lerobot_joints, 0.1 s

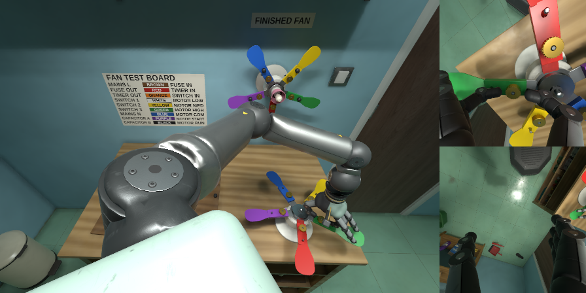R joints -38 143 47 102 -76 37 54, 522 -271 453, 0 0 -100, 0 100 0, 126, tips 0 -75 145, 23 74 147, 0 74 147, -23 74 147. L joints 74 38 -91 84 -74 -11 71, 569 214 114, 4 -6 -100, -46 89 -7, 35, tips 0 28 129, 23 -103 129, 0 -25 130, -23 -102 129. Torso joints 872. Base. Head 64 42. Camera 93 75 784, 32 66 -67, 90 -44 0
{"right_j1.pos": -37.6, "right_j2.pos": 143.3, "right_j3.pos": 47.4, "right_j4.pos": 101.9, "right_j5.pos": -75.8, "right_j6.pos": 37.4, "right_j7.pos": 54.3, "right_grip.pos": 100, "right_thumb_x.pos": 0.0, "right_thumb_y.pos": -75.3, "right_thumb_z.pos": 145.1, "right_index_x.pos": 23.0, "right_index_y.pos": 73.6, "right_index_z.pos": 146.7, "right_middle_x.pos": 0.0, "right_middle_y.pos": 73.6, "right_middle_z.pos": 146.7, "right_ring_x.pos": -23.0, "right_ring_y.pos": 73.6, "right_ring_z.pos": 146.7, "left_j1.pos": 74.3, "left_j2.pos": 37.6, "left_j3.pos": -90.6, "left_j4.pos": 83.8, "left_j5.pos": -74.2, "left_j6.pos": -10.8, "left_j7.pos": 71.5, "left_grip.pos": 28, "left_thumb_x.pos": 0.0, "left_thumb_y.pos": 27.8, "left_thumb_z.pos": 128.7, "left_index_x.pos": 23.0, "left_index_y.pos": -102.6, "left_index_z.pos": 129.2, "left_middle_x.pos": 0.0, "left_middle_y.pos": -24.9, "left_middle_z.pos": 130.4, "left_ring_x.pos": -23.0, "left_ring_y.pos": -102.4, "left_ring_z.pos": 128.8, "t1.pos": 871.5, "forward.pos": 0.0, "left.pos": 0.0, "turn_left.pos": 0.0, "pan.pos": 63.8, "tilt.pos": 42.3}

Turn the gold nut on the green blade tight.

{"right_j1.pos": -37.6, "right_j2.pos": 143.3, "right_j3.pos": 47.4, "right_j4.pos": 101.9, "right_j5.pos": -75.8, "right_j6.pos": 37.4, "right_j7.pos": 54.3, "right_grip.pos": 100, "right_thumb_x.pos": 0.0, "right_thumb_y.pos": -75.3, "right_thumb_z.pos": 145.1, "right_index_x.pos": 23.0, "right_index_y.pos": 73.6, "right_index_z.pos": 146.8, "right_middle_x.pos": 0.0, "right_middle_y.pos": 73.6, "right_middle_z.pos": 146.8, "right_ring_x.pos": -23.0, "right_ring_y.pos": 73.6, "right_ring_z.pos": 146.8, "left_j1.pos": 74.4, "left_j2.pos": 37.5, "left_j3.pos": -90.6, "left_j4.pos": 83.3, "left_j5.pos": -74.1, "left_j6.pos": -10.6, "left_j7.pos": 71.1, "left_grip.pos": 24, "left_thumb_x.pos": 0.0, "left_thumb_y.pos": 22.8, "left_thumb_z.pos": 128.7, "left_index_x.pos": 23.0, "left_index_y.pos": -102.5, "left_index_z.pos": 129.3, "left_middle_x.pos": 0.0, "left_middle_y.pos": -21.9, "left_middle_z.pos": 130.4, "left_ring_x.pos": -23.0, "left_ring_y.pos": -102.3, "left_ring_z.pos": 128.9, "t1.pos": 871.5, "forward.pos": 0.0, "left.pos": 0.0, "turn_left.pos": 0.0, "pan.pos": 63.8, "tilt.pos": 42.3}
